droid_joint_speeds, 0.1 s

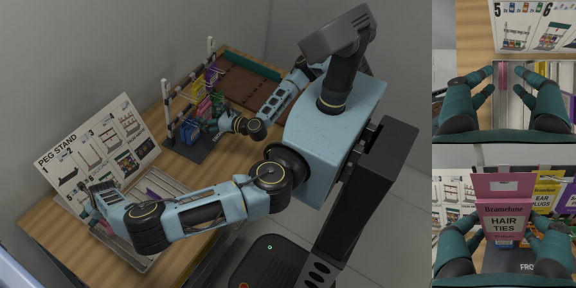R joints 50 40 -102 111 143 77 18, 508 -103 998, 97 5 -22, 5 -100 0, 65, tips 19 -40 131, 19 41 131, -19 41 131, -19 -40 131. L joints 84 57 -120 76 -97 32 -64, 581 403 923, 42 -1 -91, -2 -100 0, 33, tips 19 24 131, 19 -25 131, -19 -24 131, -19 25 131. Torso joints 835. Base. Camera -84 669 2015, 36 -52 -77, -82 -58 0

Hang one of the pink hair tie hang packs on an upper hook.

[0.05, -0.05, 0.08, -0.19, 0.08, -0.18, 0.01, 0.55, 0.000, 0.000, 0.000, 0.000, 0.000, 0.000, 0.000, 0.000, 0.000, 0.000, 0.000, 0.000, -0.26, -0.21, 0.06, -0.38, 0.20, -0.17, -0.21, 0.70, 0.000, 0.000, 0.000, 0.000, 0.000, 0.000, 0.000, 0.000, 0.000, 0.000, 0.000, 0.000, 0.000, 0.000, 0.000, 0.00]
